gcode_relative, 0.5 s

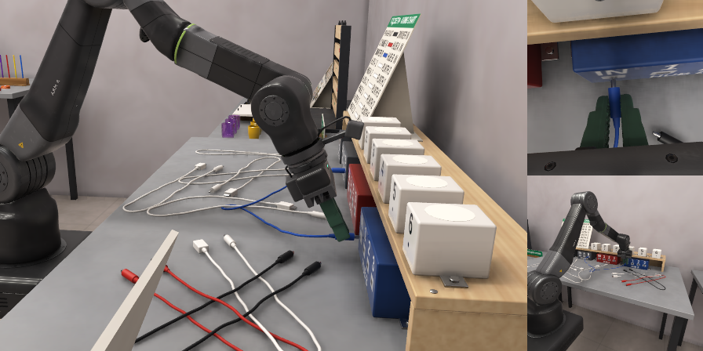R 702 -166 46, 45 0 -89, 0 -100 0, 11. Base. Camera 642 -938 362, -8 96 -28, 100 9 1

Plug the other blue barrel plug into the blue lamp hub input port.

G91 G1 X15.3 Y-0.1 Z0.6 A0.1 B0.1 C0.6 S7.7
M100 (base) -0.3 0.0 0.0
